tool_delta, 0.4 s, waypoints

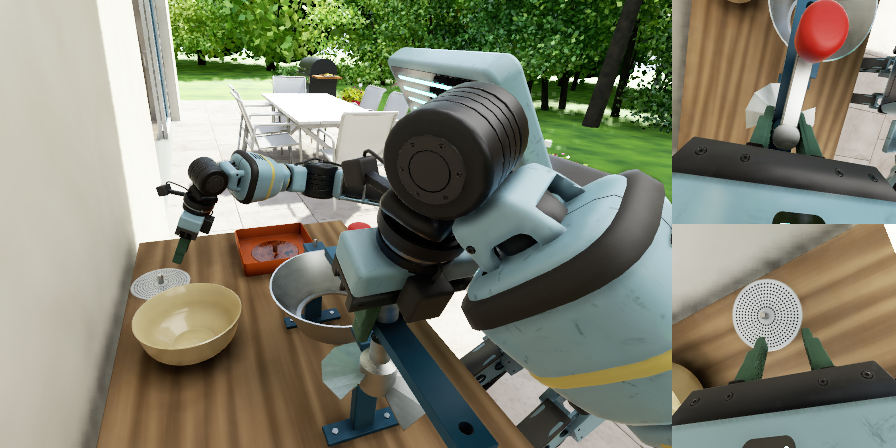R -355 476 804, -39 92 -6, -13 1 99, 48. L 55 253 303, -11 94 32, 94 0 34, 28. Base. Camera 544, 2 43 90, 100 -4 0

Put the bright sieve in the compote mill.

R515478544501502496485 L500500499500500500472 B500500500
